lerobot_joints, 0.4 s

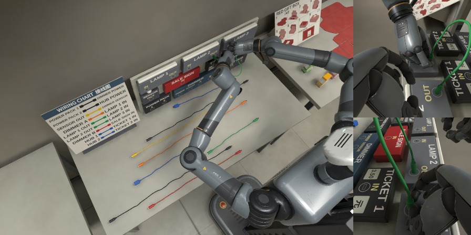R joints 74 78 -77 94 122 -14 -80, 740 -258 260, 77 -1 -63, 20 96 22, 0, tips 17 41 107, 25 63 108, 6 45 63, -14 43 56. L joints 68 29 -55 93 39 -44 -17, 688 -121 327, 76 -8 -64, -7 98 -20, 9, tips 17 -29 107, 25 -64 109, 6 -44 75, -13 -40 67. Torso joints 641. Base. Camera 185 489 1279, 35 -25 -90, -58 -81 0
{"right_j1.pos": 73.7, "right_j2.pos": 77.6, "right_j3.pos": -76.7, "right_j4.pos": 93.6, "right_j5.pos": 122.2, "right_j6.pos": -14.1, "right_j7.pos": -80.4, "right_grip.pos": 0, "right_thumb_x.pos": 16.9, "right_thumb_y.pos": 41.1, "right_thumb_z.pos": 107.4, "right_index_x.pos": 25.4, "right_index_y.pos": 62.8, "right_index_z.pos": 108.4, "right_middle_x.pos": 5.6, "right_middle_y.pos": 45.1, "right_middle_z.pos": 63.2, "right_ring_x.pos": -13.5, "right_ring_y.pos": 42.6, "right_ring_z.pos": 56.3, "left_j1.pos": 67.8, "left_j2.pos": 29.0, "left_j3.pos": -54.6, "left_j4.pos": 92.8, "left_j5.pos": 38.9, "left_j6.pos": -43.8, "left_j7.pos": -16.9, "left_grip.pos": 9, "left_thumb_x.pos": 17.1, "left_thumb_y.pos": -28.7, "left_thumb_z.pos": 107.4, "left_index_x.pos": 25.5, "left_index_y.pos": -63.8, "left_index_z.pos": 109.1, "left_middle_x.pos": 5.6, "left_middle_y.pos": -43.7, "left_middle_z.pos": 74.9, "left_ring_x.pos": -13.1, "left_ring_y.pos": -40.3, "left_ring_z.pos": 66.7, "t1.pos": 641.4, "forward.pos": 0.0, "left.pos": 0.0, "turn_left.pos": 0.0}

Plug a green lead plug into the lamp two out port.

{"right_j1.pos": 99.7, "right_j2.pos": 73.7, "right_j3.pos": -111.3, "right_j4.pos": 95.6, "right_j5.pos": 96.9, "right_j6.pos": -8.8, "right_j7.pos": -54.3, "right_grip.pos": 1, "right_thumb_x.pos": 23.6, "right_thumb_y.pos": 65.1, "right_thumb_z.pos": 88.4, "right_index_x.pos": 23.4, "right_index_y.pos": 41.7, "right_index_z.pos": 96.3, "right_middle_x.pos": 5.6, "right_middle_y.pos": 45.2, "right_middle_z.pos": 62.6, "right_ring_x.pos": -13.6, "right_ring_y.pos": 42.6, "right_ring_z.pos": 56.4, "left_j1.pos": 67.9, "left_j2.pos": 28.7, "left_j3.pos": -54.8, "left_j4.pos": 92.1, "left_j5.pos": 39.2, "left_j6.pos": -43.5, "left_j7.pos": -17.1, "left_grip.pos": 9, "left_thumb_x.pos": 16.9, "left_thumb_y.pos": -28.3, "left_thumb_z.pos": 107.1, "left_index_x.pos": 25.6, "left_index_y.pos": -63.7, "left_index_z.pos": 109.1, "left_middle_x.pos": 5.6, "left_middle_y.pos": -43.6, "left_middle_z.pos": 74.9, "left_ring_x.pos": -13.1, "left_ring_y.pos": -40.1, "left_ring_z.pos": 66.2, "t1.pos": 641.9, "forward.pos": 0.0, "left.pos": 0.0, "turn_left.pos": 0.0}
